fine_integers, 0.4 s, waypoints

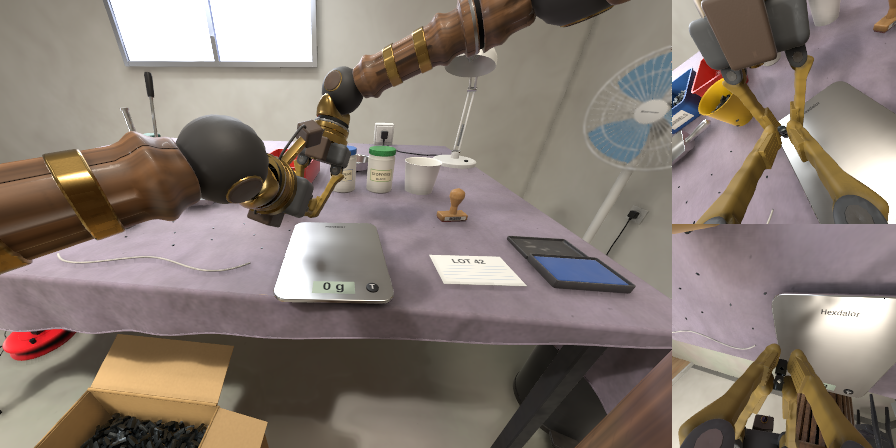R 505 -274 856, -7 44 -89, -84 -51 -19, 11. L 488 -252 875, 52 -65 -55, -84 -51 -19, 9. Camera 159 -58 1043, 68 -56 -48, -63 -77 1
50498,-27412,85576,-24155,13041,3888,1123,48814,-25242,87476,21349,-13428,12803,928

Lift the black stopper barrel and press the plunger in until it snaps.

50504,-27417,85572,-24156,13042,3886,0,48841,-25389,87328,21351,-13452,12780,0
